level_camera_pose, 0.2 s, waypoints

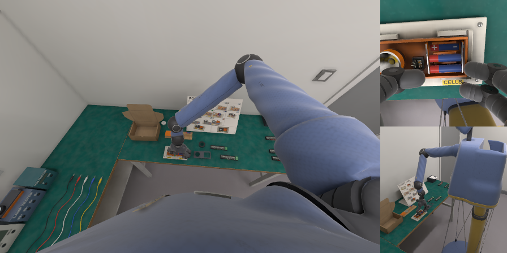R -82 905 369, -3 100 1, 98 3 -21, 47, tips 0 -35 158, 15 35 162, -15 32 160. Base. Head -5 55. Camera 935, 0 82 57, 100 0 0
R480726342497600501598503479047t500500500i500500500m500500500 B500500500 E500500

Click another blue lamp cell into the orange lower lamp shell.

R480725342497600501598503479050i500504502m500500501
